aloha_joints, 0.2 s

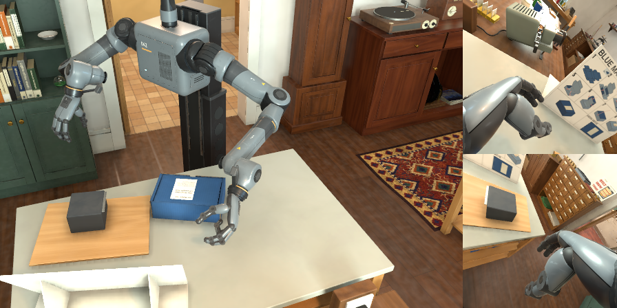R joints 46 40 -49 125 39 -101 62, 503 -49 993, -15 -9 -98, 98 15 -16, 71, tips 17 3 124, 28 90 125, 6 90 125, -16 90 121. L joints -28 63 15 99 65 -24 104, 510 610 928, 81 -48 -33, -29 -83 48, 44, tips 17 -16 124, 26 -77 125, 6 -77 125, -13 -40 67. Torso joints 665. Base. Camera 1135 1234 1829, -62 -52 -58, -65 76 1
[-0.491, 1.100, 0.268, 1.723, 1.132, -0.426, 1.811, 0.46, 0.017, -0.016, 0.124, 0.026, -0.077, 0.125, 0.006, -0.077, 0.125, -0.013, -0.040, 0.067, 0.806, 0.699, -0.848, 2.184, 0.682, -1.770, 1.086, 0.74, 0.017, 0.003, 0.124, 0.028, 0.090, 0.125, 0.006, 0.090, 0.125, -0.016, 0.090, 0.121, 0.665, 0.000, 0.000, 0.000]

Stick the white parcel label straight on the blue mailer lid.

[-0.333, 1.152, 0.164, 1.555, 1.276, -0.418, 1.685, 0.46, 0.017, -0.017, 0.124, 0.026, -0.078, 0.125, 0.006, -0.076, 0.125, -0.013, -0.040, 0.066, 0.808, 0.698, -0.849, 2.178, 0.682, -1.769, 1.085, 0.74, 0.017, 0.003, 0.124, 0.028, 0.090, 0.125, 0.006, 0.090, 0.125, -0.017, 0.090, 0.121, 0.665, 0.000, 0.000, 0.001]
